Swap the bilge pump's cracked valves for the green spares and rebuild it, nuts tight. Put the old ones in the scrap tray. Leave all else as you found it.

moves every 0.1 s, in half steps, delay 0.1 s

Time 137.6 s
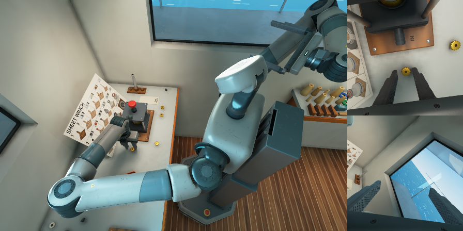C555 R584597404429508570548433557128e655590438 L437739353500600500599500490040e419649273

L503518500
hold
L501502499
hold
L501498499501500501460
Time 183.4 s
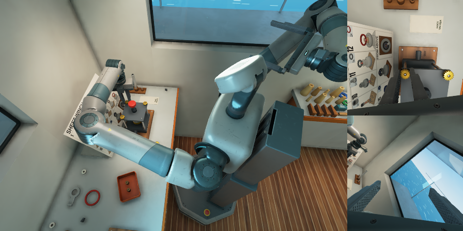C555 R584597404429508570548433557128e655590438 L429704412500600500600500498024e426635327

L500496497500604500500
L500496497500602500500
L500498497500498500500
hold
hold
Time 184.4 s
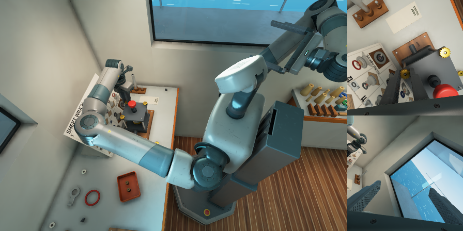C555 R584597404429508570548433557128e655590438 L429704412500600500589500455026e426637327

hold
L501498496501498501500
hold
hold
hold
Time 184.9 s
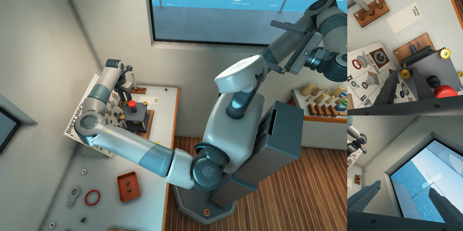C555 R584597404429508570548433557128e655590438 L429704412499600500590500457039e426637327

L501480499
L504460499500498497500
L520440497500492497500
L541430493500486497500
L576438485500480500500
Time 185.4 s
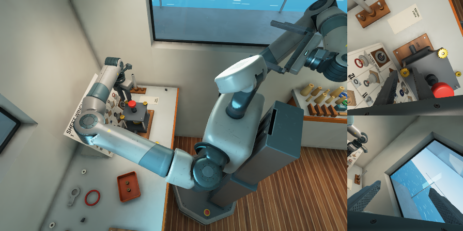C555 R584597404429508570548433557128e655590438 L430700412500600500591500458039e426635327

L607452477500476500500
L627476462500476500500e506462489
L634498450500474500500
L627522434500474500500
L618542420499474499500
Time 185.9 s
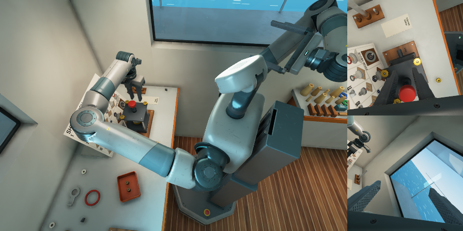C555 R584597404429508570548433557128e655590438 L448692408500600500596500471039e428627325

L600562410500474497500
L584576400500476497500
L566590396500476497500
L553596395500476497500
L539602395499474499500
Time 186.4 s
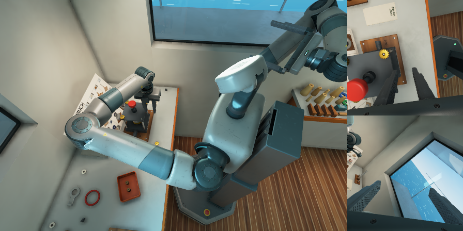C555 R584597404429508570548433557128e655590438 L467703392500600501599501488039e425629319

L529606397499474499500e477556446
L521610397499474499500e478564442
L513612401499474499500e480570441
L509606408499476499500
L505594421500476500500
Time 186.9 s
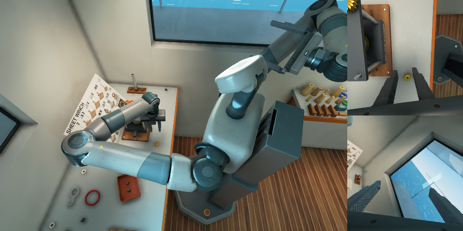C555 R584597404429508570548433557128e655590438 L473726371500600500600500507039e420643306

L504564445
L503536469500490500500
hold
hold
hold
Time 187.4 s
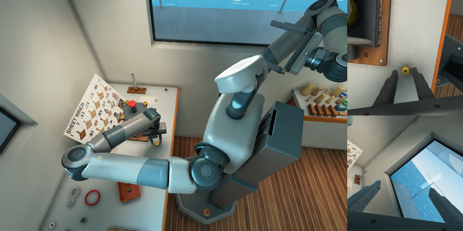C555 R584597404429508570548433557128e655590438 L473737362500600500599500516039e418650301

hold
L501516499
L501532499
L504538499
L501530499
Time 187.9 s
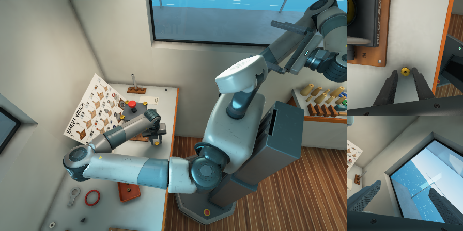C555 R584597404429508570548433557128e655590438 L473740362500600500599500516039e418652301

L501518499
L501508499
hold
hold
hold
L501498499500500500462
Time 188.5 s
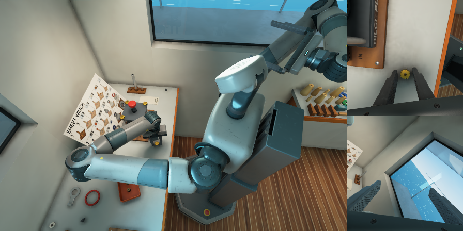C555 R584597404429508570548433557128e655590438 L474743362500600500599500516039e418655301

hold
hold
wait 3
L501490499
L501476499501498501500
L500444500501484501500e499454493
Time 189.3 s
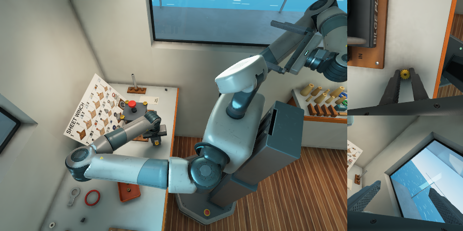C555 R584597404429508570548433557128e655590438 L474742362500600500599500516025e418655301

L497412500500470500500e501432490
L493388504500456500500e504414487
L490378510499450499500e507410487
L483376517500448500500e511410489
L478376523500448500500e513412487
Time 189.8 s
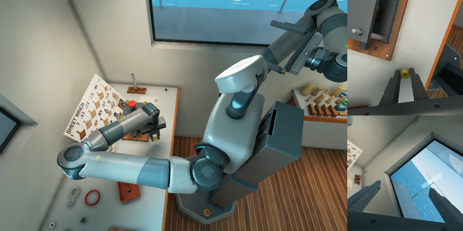C555 R584597404429508570548433557128e655590438 L472725363500600500593500538025e419643300

L470378527500450500500e515414487
L468382533500448500500
L458390543500448500500
L449404551500448500500
L438428563500448500500
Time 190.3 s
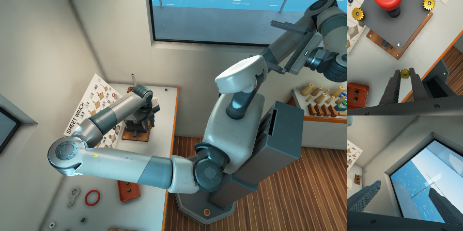C555 R584597404429508570548433557128e655590438 L465701371500600500572500570025e422625298

L434456567500448500500
L442490558500448500500
L456514544501452501500
L472524526501464501500
L487520513
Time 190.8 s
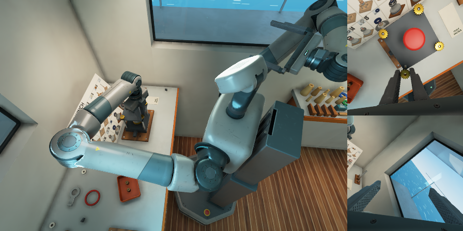C555 R584597404429508570548433557128e655590438 L455697381501600500547500588025e423623302

L497512503
hold
hold
hold
hold
L500506497500516500500
